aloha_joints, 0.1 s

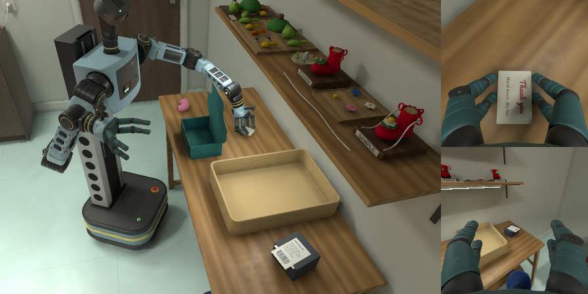R joints -21 37 76 140 -106 64 -89, 382 -484 406, 99 -9 -7, -9 -100 -1, 112, tips 19 -66 131, 19 66 131, -19 66 131, -19 -66 131. L joints 66 37 -78 73 -119 54 -67, 653 193 24, 47 -15 -87, -29 -96 0, 54, tips 19 35 131, 19 -35 131, -19 -38 131, -19 38 131. Torso joints 647. Base. Camera 783 -1213 1070, -14 75 -64, 97 24 7
[1.153, 0.646, -1.359, 1.282, -2.071, 0.944, -1.172, 0.49, 0.019, 0.035, 0.131, 0.019, -0.035, 0.131, -0.019, -0.038, 0.131, -0.019, 0.038, 0.131, -0.364, 0.640, 1.319, 2.439, -1.849, 1.114, -1.561, 1.00, 0.019, -0.066, 0.131, 0.019, 0.066, 0.131, -0.019, 0.066, 0.131, -0.019, -0.066, 0.131, 0.647, 0.000, 0.000, 0.000]

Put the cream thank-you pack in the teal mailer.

[1.161, 0.651, -1.356, 1.290, -2.067, 0.954, -1.172, 0.29, 0.019, 0.024, 0.129, 0.019, -0.020, 0.129, -0.019, -0.023, 0.129, -0.019, 0.024, 0.129, -0.364, 0.641, 1.319, 2.439, -1.850, 1.114, -1.560, 1.00, 0.019, -0.066, 0.131, 0.019, 0.066, 0.131, -0.019, 0.066, 0.131, -0.019, -0.066, 0.131, 0.647, 0.000, 0.000, 0.000]
